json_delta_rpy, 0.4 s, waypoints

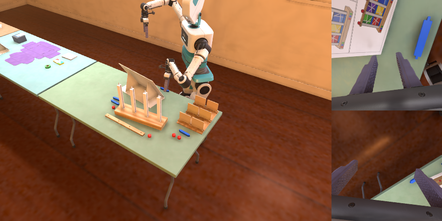R 429 -401 364, 0 0 -100, 0 100 0, 128. L 342 167 70, 20 22 -96, -43 -86 -29, 42. Base. Camera 694 1839 1334, -15 -73 -66, -98 20 1

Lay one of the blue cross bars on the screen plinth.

{"left": {"position": {"x": -4.0, "y": -81.1, "z": 3.1}, "rotation": {"roll": -13.2, "pitch": 11.1, "yaw": -19.8}}, "base": {"forward": -0.1, "left": 0.0, "turn_left": 0.0}}
